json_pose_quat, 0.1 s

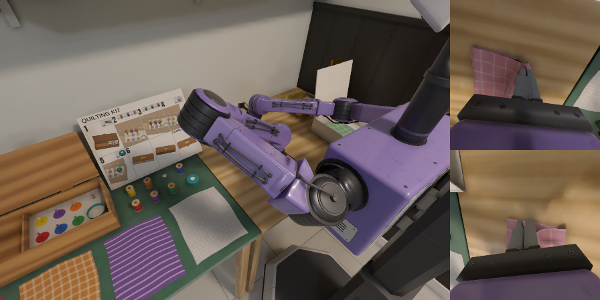R 605 47 40, 24 27 -93, 24 -95 -21, 6. L 336 99 53, 0 0 -100, 0 100 0, 2. Base. Camera -65 541 717, 64 -38 -67, -53 -85 -2
{"right": {"position": [0.605, 0.047, 0.040], "rotation": [0.123, -0.977, -0.105, -0.137], "gripper": 0.006}, "left": {"position": [0.336, 0.099, 0.053], "rotation": [0.001, 0.002, -1.000, 0.002], "gripper": 0.002}, "base": [0.000, 0.000, 0.000]}

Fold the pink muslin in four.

{"right": {"position": [0.605, 0.061, 0.024], "rotation": [0.141, -0.977, -0.105, -0.119], "gripper": 0.005}, "left": {"position": [0.334, 0.108, 0.032]}}
